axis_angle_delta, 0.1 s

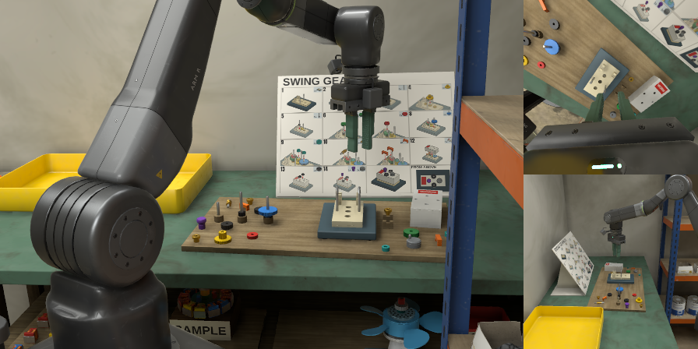R 666 -9 172, -1 0 -100, 94 -33 -1, 26. Base. Camera -322 -582 467, 73 61 -30, 63 -77 -4

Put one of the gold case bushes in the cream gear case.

position: 1.7 -1.1 -3.3; rotation: 0.02 -0.04 1.00 10.0
base: 0.0 0.0 0.0
